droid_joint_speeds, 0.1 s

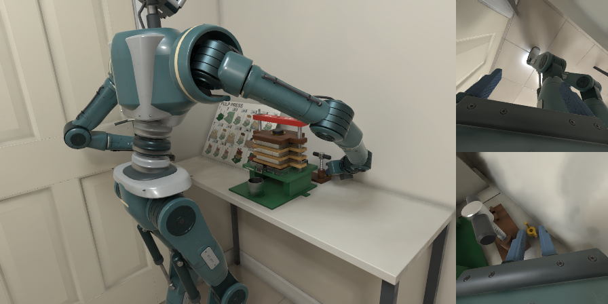R joints 54 41 -89 53 -15 37 -109, 584 -226 802, 45 73 -51, 85 -52 0, 26. L joints -49 19 2 124 -159 76 -156, 119 270 716, -3 -11 -99, 29 -95 9, 110. Torso joints 453. Base. Camera -377 -803 1239, 59 75 -30, 77 -63 -7

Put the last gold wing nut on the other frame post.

[-0.03, -0.04, 0.02, -0.05, 0.00, 0.01, -0.03, 0.77, 0.00, 0.00, 0.00, 0.01, -0.01, 0.00, 0.00, 0.00, 0.000, 0.000, 0.000, 0.00]
